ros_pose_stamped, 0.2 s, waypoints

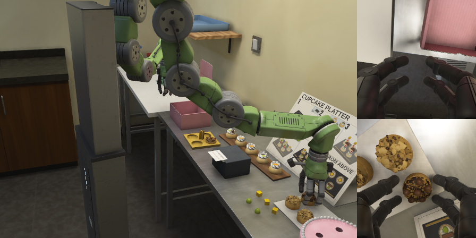R 488 -436 33, 0 0 -100, 57 82 0, 50, tips 19 -33 147, 18 33 146, -18 33 146, -18 -33 146. L 356 460 145, 0 0 -100, 0 -100 0, 24, tips 18 20 147, 18 -20 147, -18 -20 147, -18 20 146. Base. Camera -341 -1073 724, 41 82 -40, 90 -45 2
right_pose: {position: {x: 0.4881, y: -0.4364, z: 0.0333}, orientation: {x: -0.296, y: -0.955, z: -0.001, w: 0.003}}
right_gripper: {position: 0.0501}
right_thumb: {thumb_x: 0.0189, thumb_y: -0.0332, thumb_z: 0.1466}
right_index: {index_x: 0.0184, index_y: 0.0329, index_z: 0.1463}
right_middle: {middle_x: -0.0184, middle_y: 0.0333, middle_z: 0.1464}
right_ring: {ring_x: -0.0184, ring_y: -0.0332, ring_z: 0.1463}
left_pose: {position: {x: 0.3561, y: 0.4605, z: 0.1449}, orientation: {x: 1.000, y: 0.000, z: -0.001, w: 0.000}}
left_gripper: {position: 0.0241}
left_thumb: {thumb_x: 0.0184, thumb_y: 0.0202, thumb_z: 0.1470}
left_index: {index_x: 0.0184, index_y: -0.0199, index_z: 0.1465}
left_middle: {middle_x: -0.0184, middle_y: -0.0199, middle_z: 0.1465}
left_ring: {ring_x: -0.0184, ring_y: 0.0197, ring_z: 0.1464}
base: {forward: 0.0000, left: 0.0000, turn_left: 0.000}

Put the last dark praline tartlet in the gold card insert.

right_pose: {position: {x: 0.4879, y: -0.4370, z: 0.0297}, orientation: {x: -0.296, y: -0.955, z: 0.000, w: 0.000}}
right_gripper: {position: 0.0506}
right_thumb: {thumb_x: 0.0189, thumb_y: -0.0334, thumb_z: 0.1467}
right_index: {index_x: 0.0184, index_y: 0.0332, index_z: 0.1463}
right_middle: {middle_x: -0.0184, middle_y: 0.0331, middle_z: 0.1464}
right_ring: {ring_x: -0.0184, ring_y: -0.0335, ring_z: 0.1463}
left_pose: {position: {x: 0.3562, y: 0.4605, z: 0.1448}, orientation: {x: 1.000, y: 0.000, z: -0.001, w: 0.001}}
left_gripper: {position: 0.0242}
left_thumb: {thumb_x: 0.0184, thumb_y: 0.0204, thumb_z: 0.1471}
left_index: {index_x: 0.0184, index_y: -0.0202, index_z: 0.1466}
left_middle: {middle_x: -0.0184, middle_y: -0.0202, middle_z: 0.1466}
left_ring: {ring_x: -0.0184, ring_y: 0.0195, ring_z: 0.1467}
base: {forward: 0.0002, left: 0.0001, turn_left: 0.000}
